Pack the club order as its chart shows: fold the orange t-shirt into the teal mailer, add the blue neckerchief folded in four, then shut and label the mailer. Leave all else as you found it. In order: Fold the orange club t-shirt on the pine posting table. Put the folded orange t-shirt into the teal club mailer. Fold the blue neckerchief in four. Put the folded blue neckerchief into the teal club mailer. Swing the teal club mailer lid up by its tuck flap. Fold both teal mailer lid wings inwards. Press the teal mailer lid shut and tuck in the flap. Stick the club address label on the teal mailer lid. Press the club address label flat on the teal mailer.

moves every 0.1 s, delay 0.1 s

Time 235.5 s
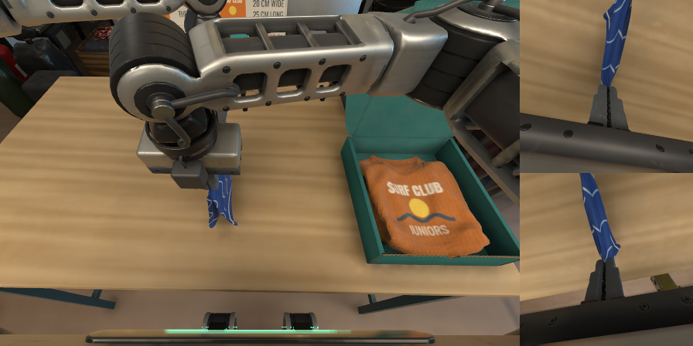C555 R479581301500599516600500498002e549534310 L480581332500598482400500502002e418520305 E500555

R514491506500487499500 L501490501501487499500
R516489506500485499500 L501489501501485499500
R516489506501485499500 L501489501500485499500
R515489506501485499500 L501489501500485499500
R515489507500485499500 L501489501500485499500
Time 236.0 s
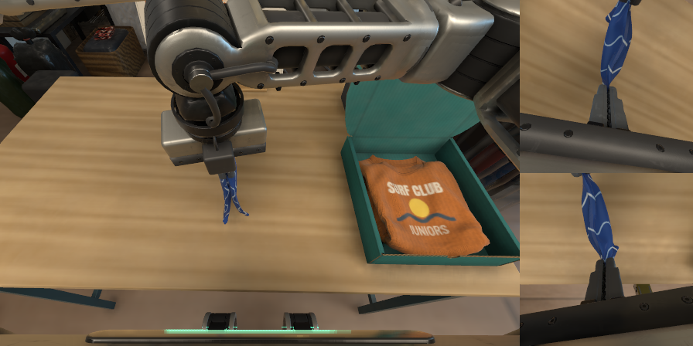C555 R486577304498599516598499519002e557531310 L480577332505599484402502481002e416518304 E500555

R516489507500485499500 L501489501500485499500
R516489506500485499500 L501489501500485499500e495492496
R516489506501485499500 L501489501500485499500e495491496
R516489506501485498500 L501489502500485499500
R515489506500485498500 L501489502501485499500
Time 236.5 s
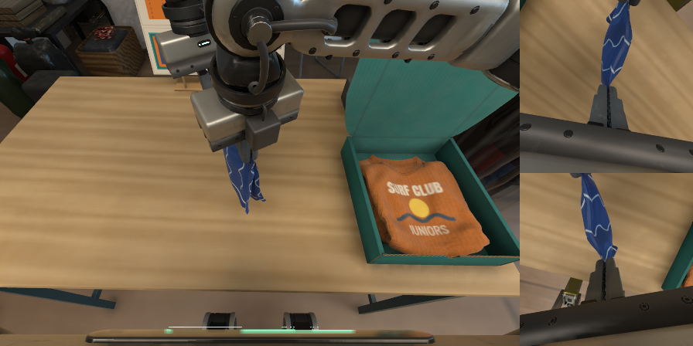C555 R494571307495599516589497546002e568528309 L481570333511598486411504454002e413514302 E500555

R515490507500485499500 L500490501501485499500
R513492507501485499500 L501492499501485499500
R510494508501486499500 L502494496501486499500
R508496508501486499500 L502496495501486499500
R508496509501486500500 L502496495501486499500e495493495
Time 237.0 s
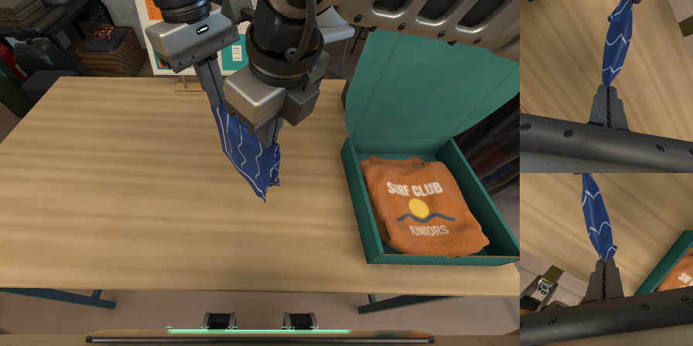C555 R502566311493599516572494569002e576526307 L481566332516598492428506431002e410512300 E500555

R508496509501486500500 L502496495501486499500e496492495
R508496508502486499500 L502496496501486499500
R508496508502486499500 L502496496501486499500
R508496508501486500500 L502496495501486500500
R508496508501486500500 L502496495501486500500
